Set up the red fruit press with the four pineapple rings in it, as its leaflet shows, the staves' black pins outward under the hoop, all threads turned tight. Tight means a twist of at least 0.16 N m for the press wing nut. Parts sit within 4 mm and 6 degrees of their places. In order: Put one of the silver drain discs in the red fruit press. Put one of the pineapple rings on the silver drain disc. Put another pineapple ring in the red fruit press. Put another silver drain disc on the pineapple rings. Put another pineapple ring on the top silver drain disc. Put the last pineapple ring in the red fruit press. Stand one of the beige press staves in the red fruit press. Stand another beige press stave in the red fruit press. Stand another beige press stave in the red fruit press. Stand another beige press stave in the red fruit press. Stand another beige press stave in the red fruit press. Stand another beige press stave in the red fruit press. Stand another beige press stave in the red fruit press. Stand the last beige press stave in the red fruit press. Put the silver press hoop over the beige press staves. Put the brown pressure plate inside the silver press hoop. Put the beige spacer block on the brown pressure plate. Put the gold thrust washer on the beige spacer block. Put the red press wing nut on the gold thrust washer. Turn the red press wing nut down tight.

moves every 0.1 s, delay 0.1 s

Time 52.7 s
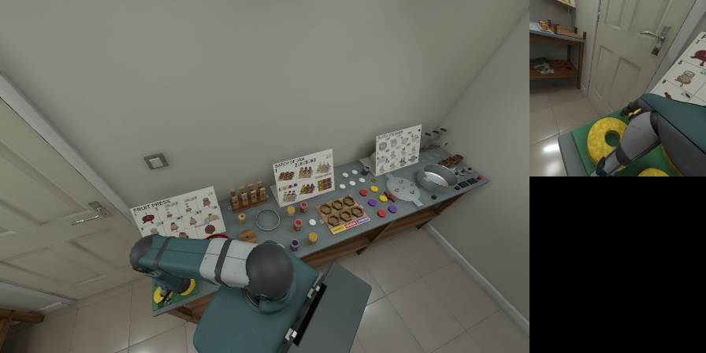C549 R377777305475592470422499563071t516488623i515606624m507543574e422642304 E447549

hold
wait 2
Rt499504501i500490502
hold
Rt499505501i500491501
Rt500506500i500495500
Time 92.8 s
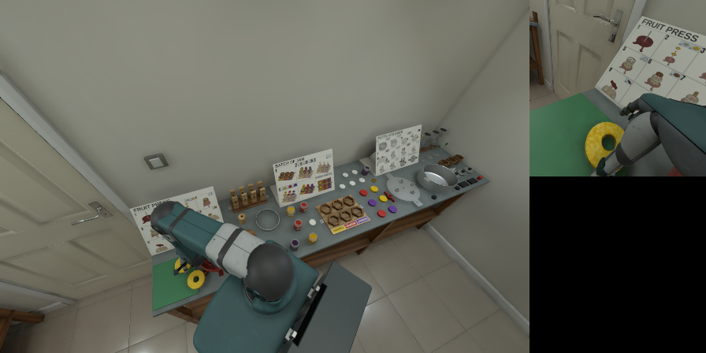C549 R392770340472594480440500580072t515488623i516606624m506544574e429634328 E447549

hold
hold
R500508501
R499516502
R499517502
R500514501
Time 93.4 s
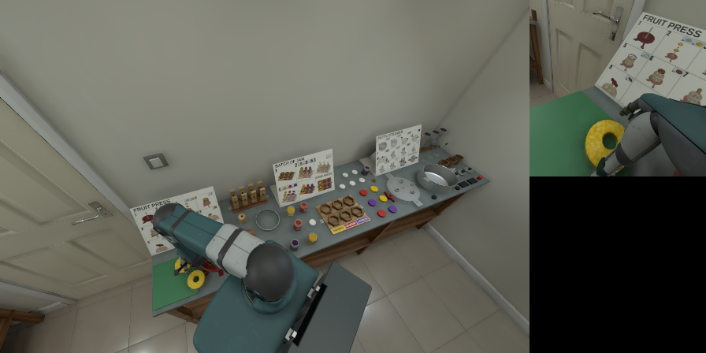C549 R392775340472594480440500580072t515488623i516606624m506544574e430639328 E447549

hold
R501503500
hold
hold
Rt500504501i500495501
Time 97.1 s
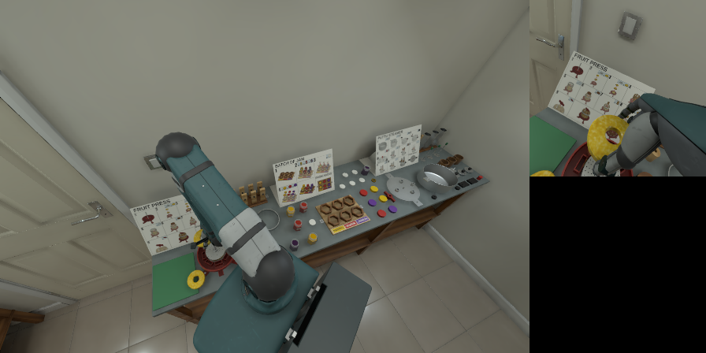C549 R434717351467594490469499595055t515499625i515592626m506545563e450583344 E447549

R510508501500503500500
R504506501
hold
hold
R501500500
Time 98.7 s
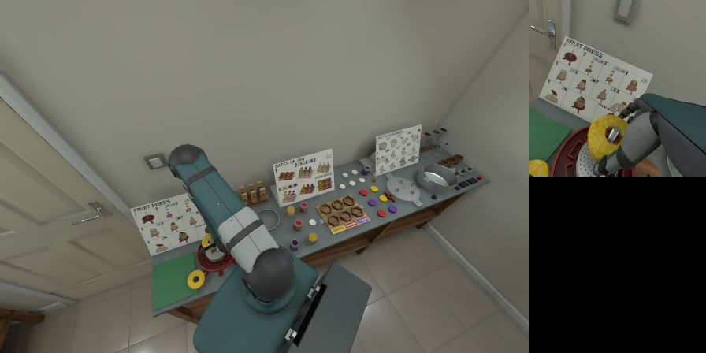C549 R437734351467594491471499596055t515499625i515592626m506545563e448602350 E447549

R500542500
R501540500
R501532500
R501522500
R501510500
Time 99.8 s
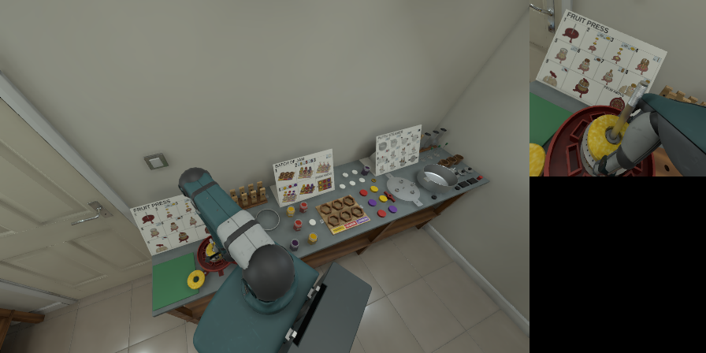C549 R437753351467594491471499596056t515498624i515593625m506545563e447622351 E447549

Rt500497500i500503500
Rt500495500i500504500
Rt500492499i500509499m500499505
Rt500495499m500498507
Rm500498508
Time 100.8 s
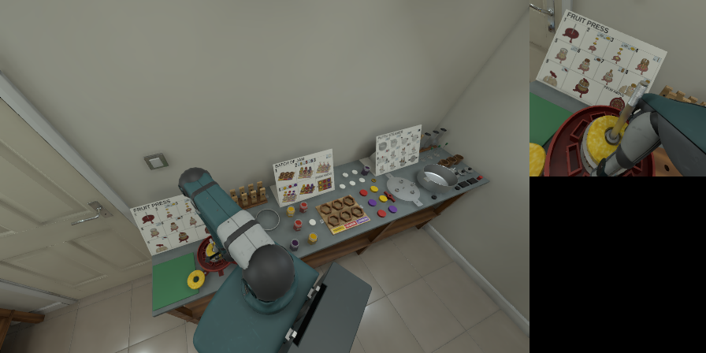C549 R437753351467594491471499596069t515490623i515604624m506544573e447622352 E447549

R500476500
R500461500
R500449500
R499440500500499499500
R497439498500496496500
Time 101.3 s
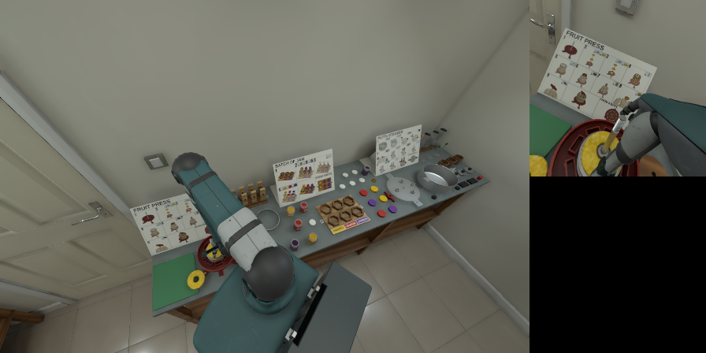C549 R437727351468594491470499595072t515488623i515606623m506544574e448598350 E447549

R490454494501482486500
R484474491502467475500
R480488489502459471500
R480494488501457472500
R481498486500456474500
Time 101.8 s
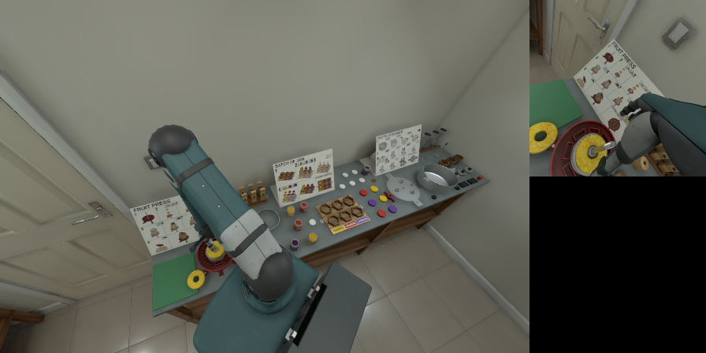C549 R432717347514598489426517565072t515488623i515606623m506544574e450572335 E447549

R482499485498454476500
R482499484497453477500
R483500483496453479500
R485500483495452481500
R486500483493452482500
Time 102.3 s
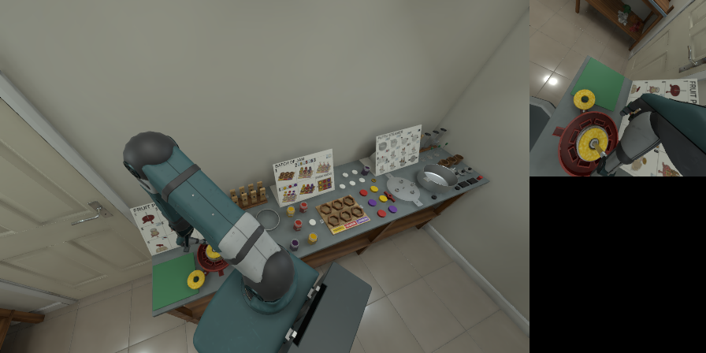C549 R425716339551584516416553488072t515488623i515606623m506544574e443571325 E447549

R488500483491453483500
R489500483490453484500
R491500484487453485500
R492499485485453486500
R492498486483454486500
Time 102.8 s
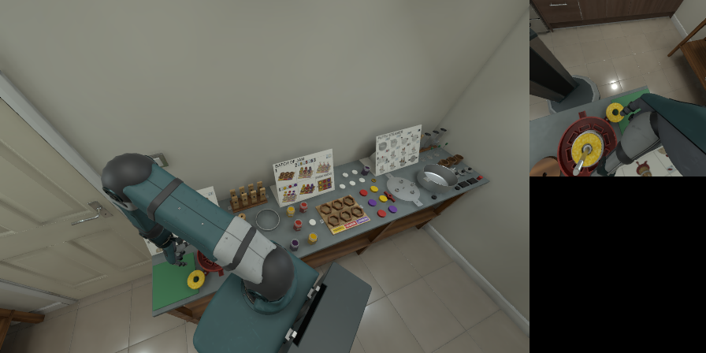C549 R419715331546576546476560424072t515488623i515606623m506544574e434579317 E447549

R493498486480456487500
R493498487478457487500
R492497486475458487500
R492497487475463489500
R493498489476469490500
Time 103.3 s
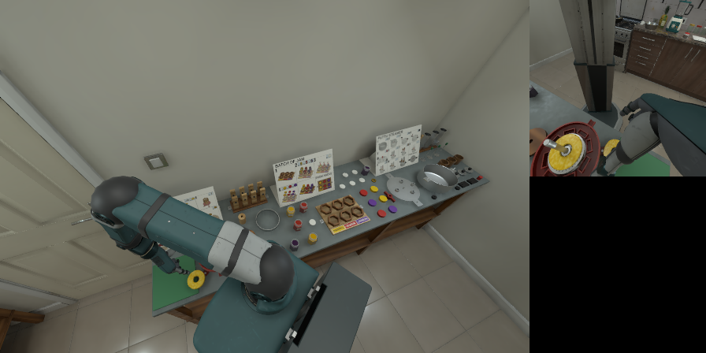C549 R415714324528587540554521418072t515488623i515606623m506544574e426589311 E447549

R496499492481477493500
R497500495487486495500
R499500498494493497500
R500500499498498499500
hold
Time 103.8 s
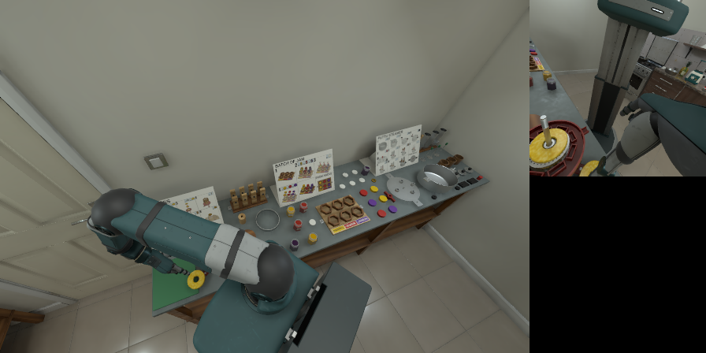C549 R413714321527592528573499432072t515488623i515606623m506544574e424595309 E447549

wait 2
R500501500
R500504500e500504500
R500509500e500509500
R500514500e501514500
R500519500e501518500
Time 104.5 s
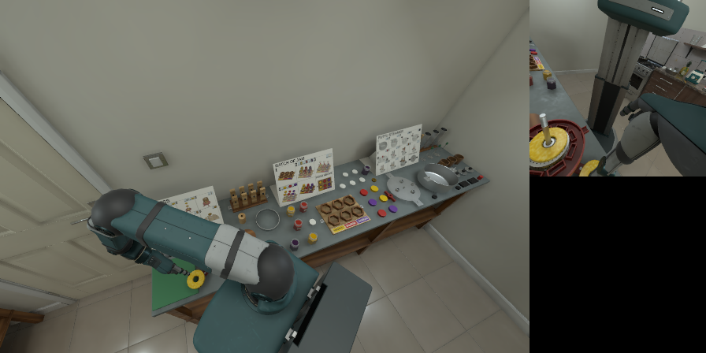C549 R413714321527592528573499432072t515488623i515606623m506544574e424596309 E447549

R500523500e500522500
R500526500e499525501
R500526500e499524501
R500519500e500519500
R500519501e501518500
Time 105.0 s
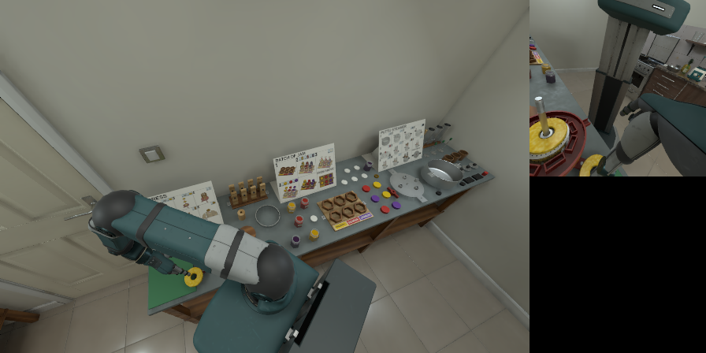C549 R413716320527592528573499432072t515488623i515606623m506544574e424597309 E447549

R500519500e501519500
R500520500e500520500
R500519500e500519500
R500519500e500519500
R500519500e501518500
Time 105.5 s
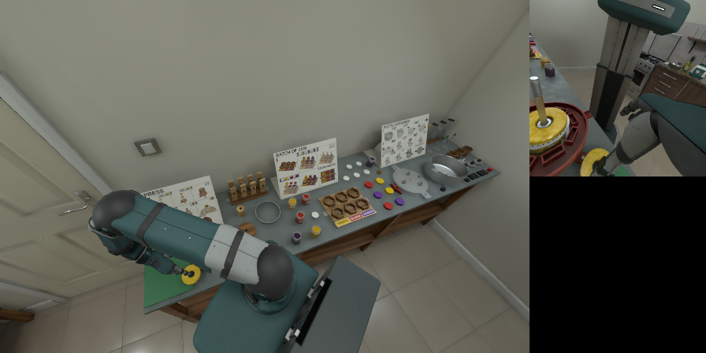C549 R413716321527592528573499432072t515488623i515606623m506544574e424597309 E447549

R500520500e500519500
R500518500e500517500
R500515500e501515500
R500519500e501518500
R500520500e500520500
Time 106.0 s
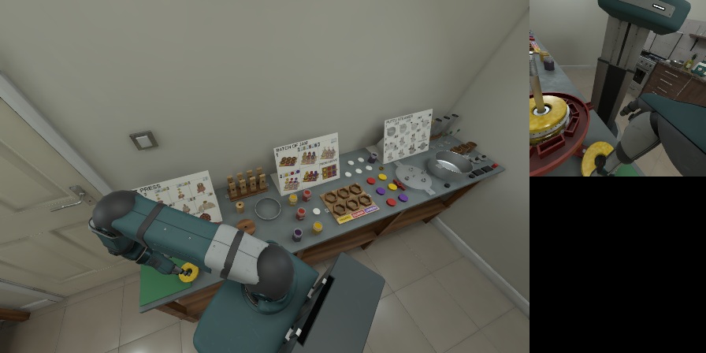C549 R413716321527592528573499432072t515488623i515606623m506544574e424597309 E447549

R500519500e500519500
R500518500e501518500
R501521500e500520500
R500519500e500519500
R500518501e500518500
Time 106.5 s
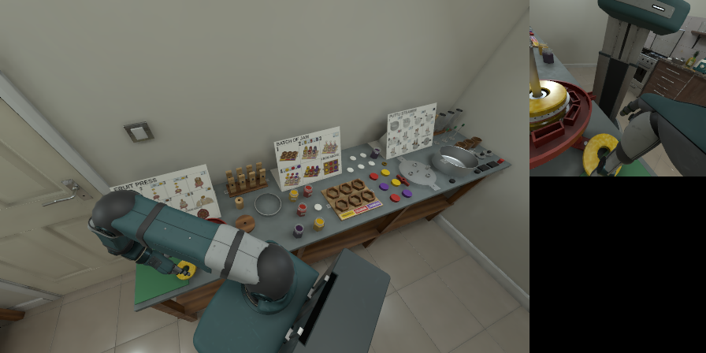C549 R413716320527592528573499432072t515488623i515606623m506544574e424597309 E447549

R500517500e501517500
R500517500e501517500
R500514500e502515500
R500509500
R501504500
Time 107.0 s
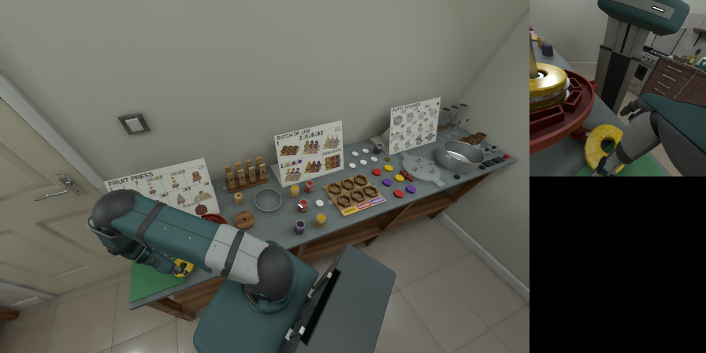C549 R413714321527592528573499432072t515488623i515606623m506544574e424595309 E447549

hold
hold
hold
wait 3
R500501501
R500501501500500501500
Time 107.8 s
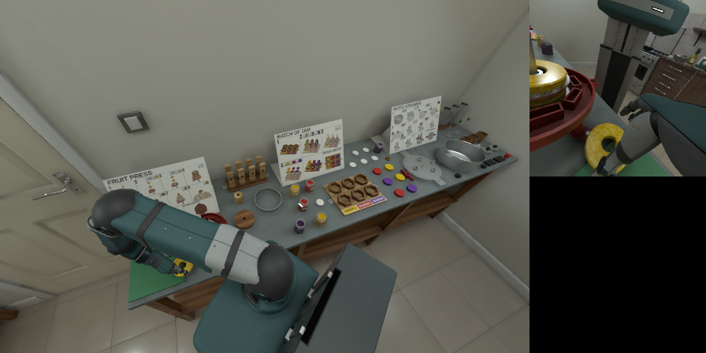C549 R413715321527592528573499432072t515488623i515606623m506544574e424595309 E447549

hold
hold
hold
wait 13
R500508500
R499516500
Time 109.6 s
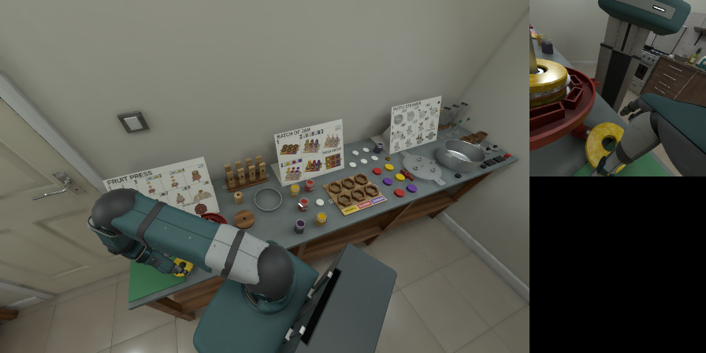C549 R413717321527592528573500432072t515488623i515606623m506544574e424596310 E447549

R500518500
R500514500
R500508500
hold
hold
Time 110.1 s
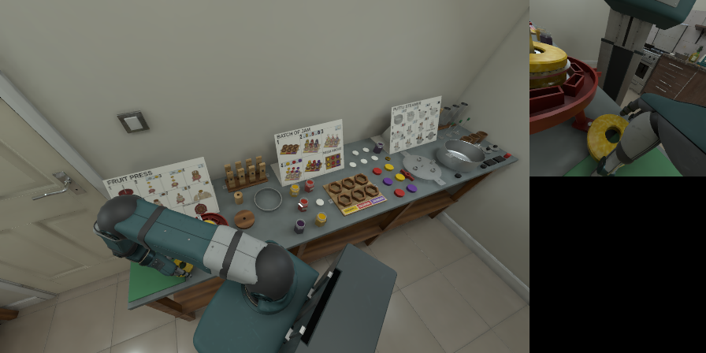C549 R413722321527592528573500432072t515488623i515606623m506544574e422601310 E447549

hold
Rt500506501i500492502
Ri500488502
Rt500506501
Rt500505501i500493501
Rt500501501i500499500
Rt500504502i500493501m500500499
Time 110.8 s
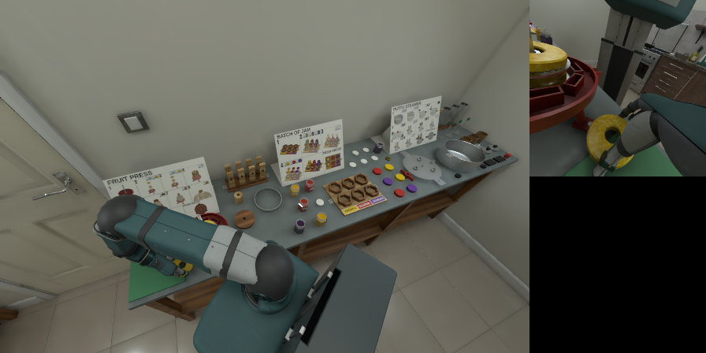C549 R413722321526592528573500432060t515494624i515595625m506544574e422601310 E447549

Rt501510503i501487501m500500497
Rt501515503i501483501
Rm500500497
Rt500515502m500500497
Ri501485500m500500497
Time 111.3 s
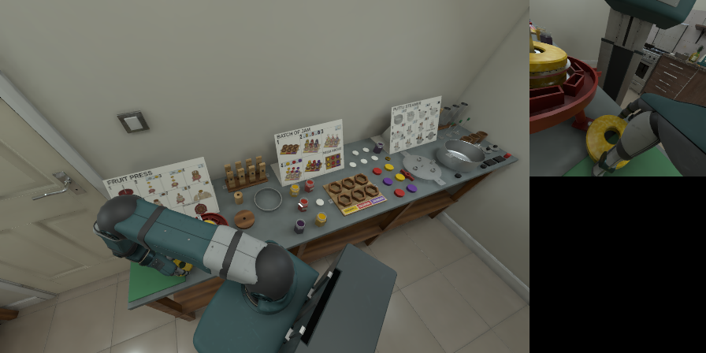C549 R413722321526592528573500432056t515497626i515591626m506544569e422601310 E447549

Rm500500497
R501500500m500500497
R501499500
R500492500m500500497
R500482500
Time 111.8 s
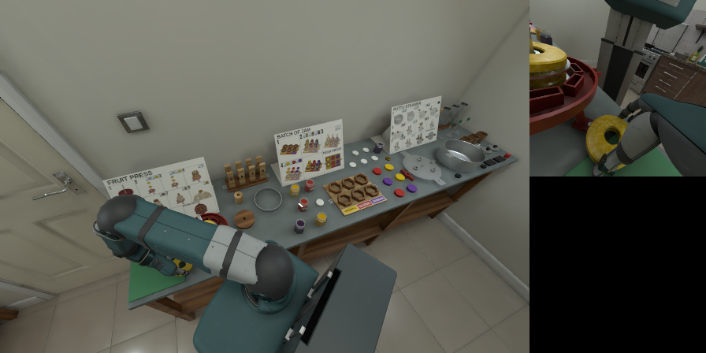C549 R413720321526592528573500432056t515497625i516590626m506544565e423600310 E447549

R501468501500501500500
R501456503m500501498
R504448507500503499500
R507445513500505499500
R511445519500507499500
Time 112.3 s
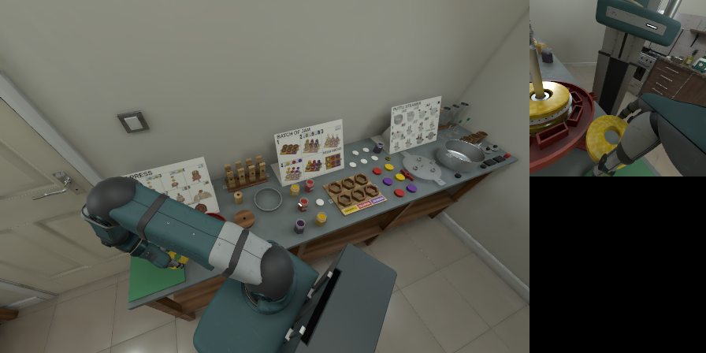C549 R415697324527592528571500429056t515497625i516591626m506545563e430581311 E447549

R514446524500508499500
R516447525500509499500
R517448525500509499500
R520452527500511499500
R524458530500512499500
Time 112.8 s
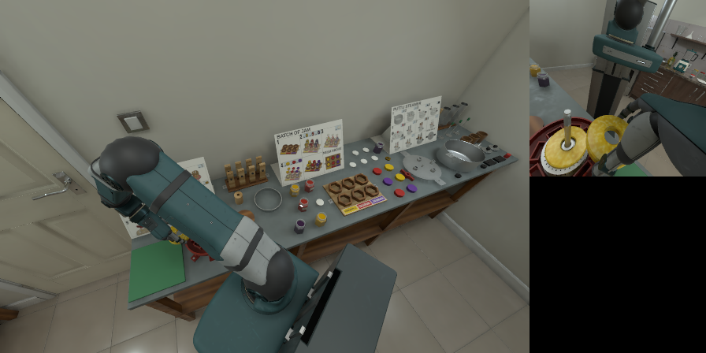C549 R424669338532592522557500418056t515497625i516591626m506545563e446562317 E447549

R527472531500513499500
R528488528500513499500
R520500519500509499500
R509507509500505499500
R502507502
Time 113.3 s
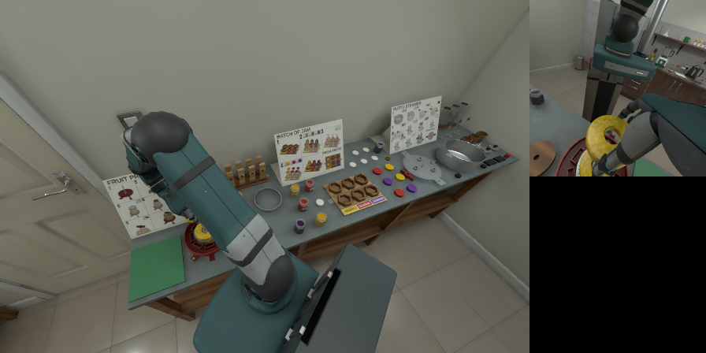C549 R436663351536592515541499409056t515497625i516591626m506545563e455559325 E447549

R500504499
R500502499501500500500
hold
hold
R500504498
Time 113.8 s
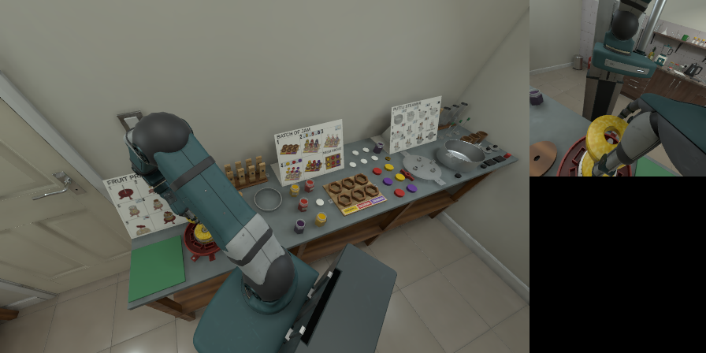C549 R436664350536592516540500408056t515497625i516591626m506545563e455559325 E447549

R501509497
R501510498
R500510500
R500513500
R500519500
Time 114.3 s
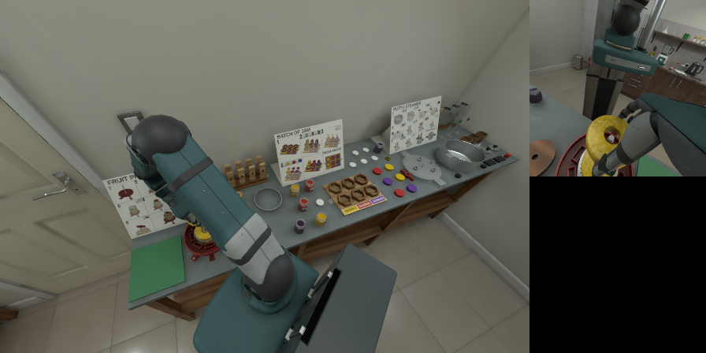C549 R436671350536592516541500409056t515497625i516591626m506545563e453562326 E447549

R500528500t501513502i500486501
R500537500
R500541500
R500540500
R501531500
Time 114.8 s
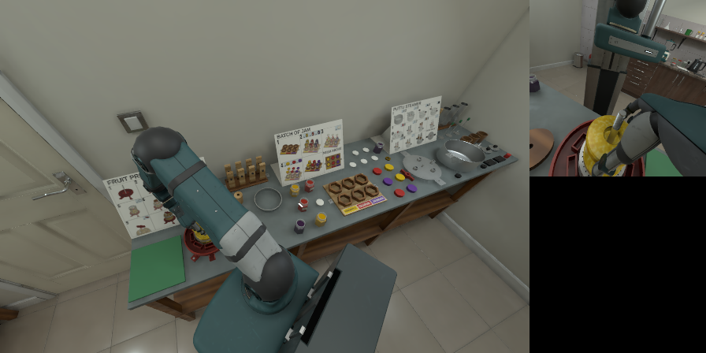C549 R436689350537592516541499409056t515497625i515591626m506545563e446574332 E447549

R500521500
R500511500
hold
hold
Rt500509501i500489500
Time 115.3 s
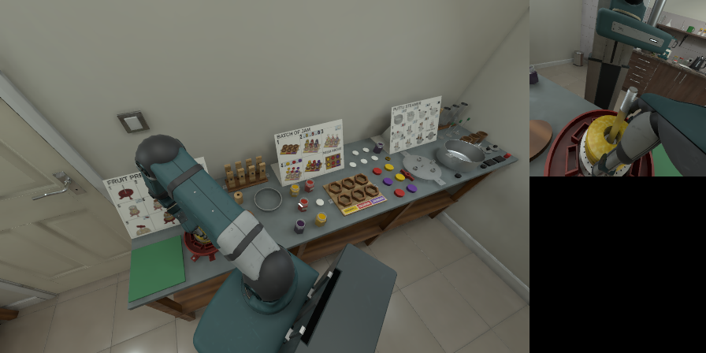C549 R436695350536592516541500409056t515497625i515591626m506545563e444577333 E447549

Rt500503500i500496500
Rt500499500i500501500
Rt500497500i500503501
Rt500497500i500505501
Rt500496499i500511498m500499505
Rt500496499i500508498m500498507
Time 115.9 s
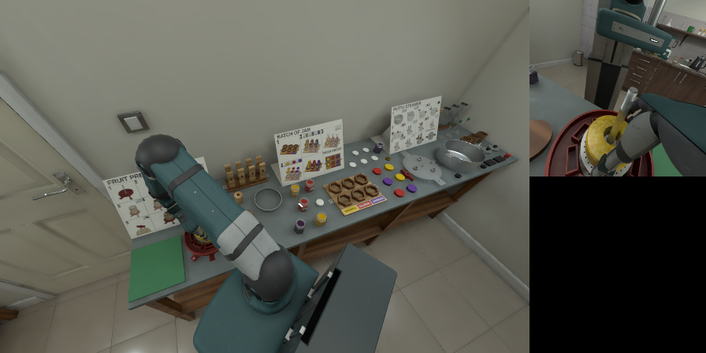C549 R436695350536592516541500409063t515492624i515596626m506545563e444577333 E447549

Rm500499509
Rt500499500i500502500
Rm500501504
hold
hold
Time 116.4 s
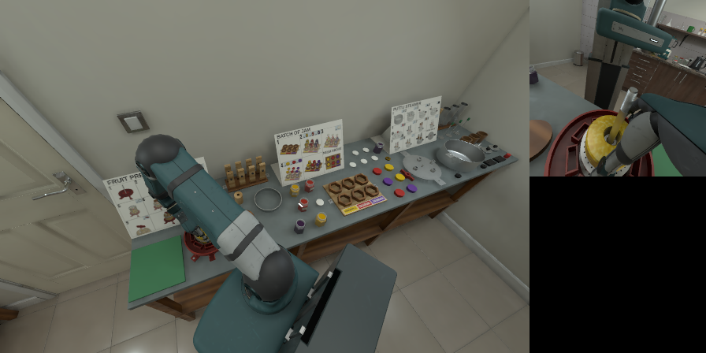C549 R436695350536592516541500409068t515490624i515602625m506544574e444577333 E447549

Rm500500501
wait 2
R500489500
R500477500
R501462500
R500450501
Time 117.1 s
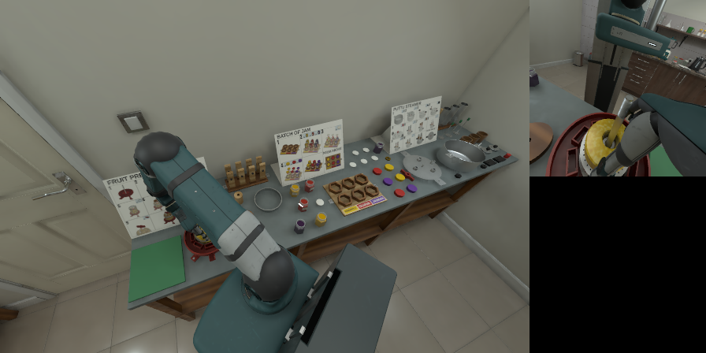C549 R436688350536592516541500409068t515489624i515602625m506544574e448571331 E447549

R500446501
R500449500
R500461500
R500475500
R499488500
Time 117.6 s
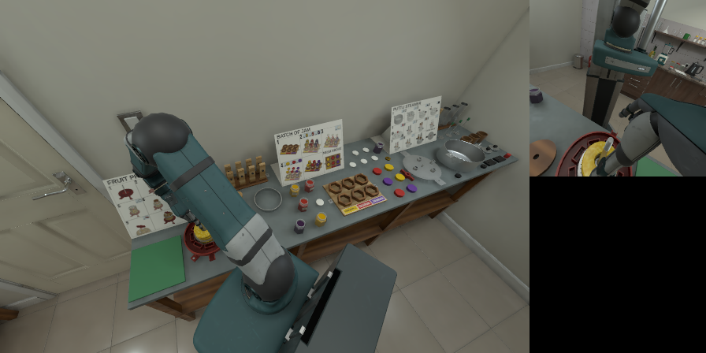C549 R436662350536592516541500409068t515489623i515602625m506544574e456558324 E447549

hold
hold
hold
Rt505503501i501505499m500500501
Rt534524501i503512495m499499515
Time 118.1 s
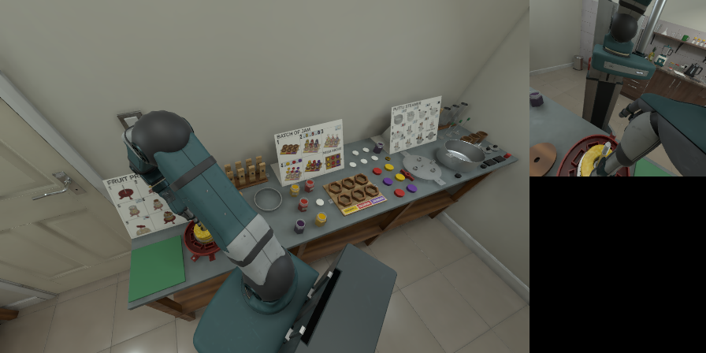C549 R436662350536592516541500409068t515490624i515602625m506544574e456558324 E447549

Rt557554488i506526486m497529545
Rt552579468i509531480m497582543
Rt515586454i509527479m499601513
Rt485565462m501576486
Ri503508492m501532482
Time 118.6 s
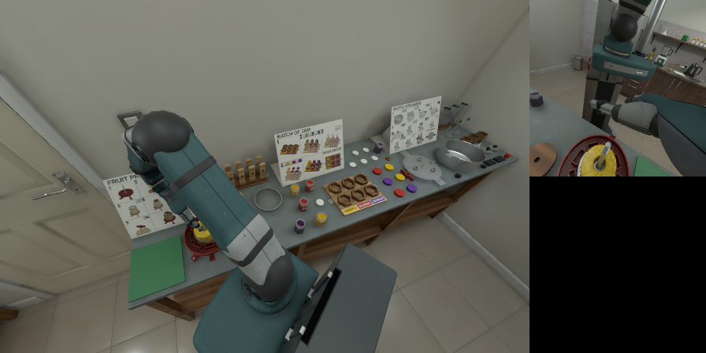C549 R436662350536592516541500409039t577581587i525638602m503631619e456558324 E447549

Rt489510494i500500499
Rt496502500i499483511m500492505
Rt502498502i497458515m500468513
Rt504495504i497449506m501448508
Rt501497503i498459495m501450497
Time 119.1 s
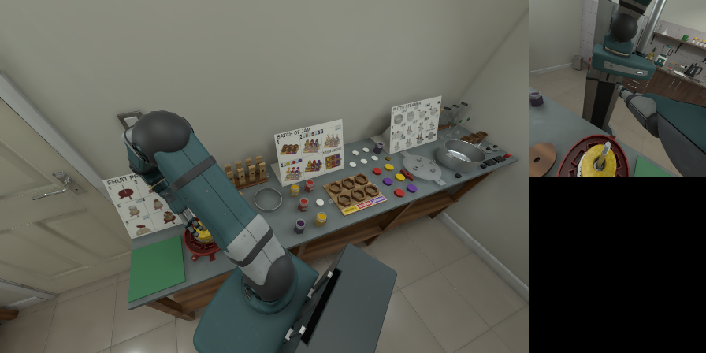C549 R436662350536592516541500409000t562599578i524602613m504615620e456558324 E447549

Rt502498501i499480494m500471493
Rt503498500i500492496
Rt502498501m500496497
hold
R501499502503504499500i499476479m500472476
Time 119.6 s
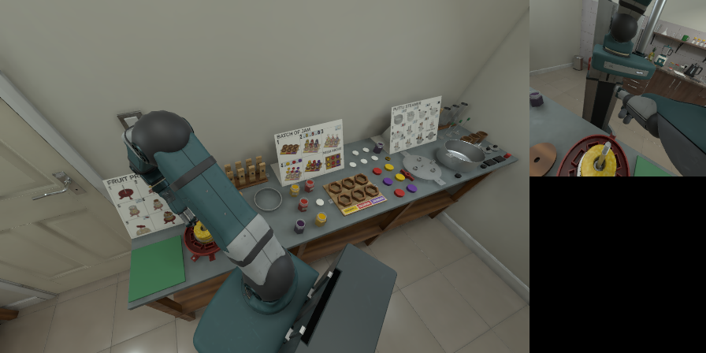C549 R436662350536592516541500409000t564596579i523580605m505585612e456558324 E447549

R501498505508510496500i499476479m500473477
R502498509514519493500i500480477m501478475
R503498514520529490500i501499499m501499499
R504497517525537487500t499500500i500499498m500499498
R505497519527543486500t497501499i500499498m500499497
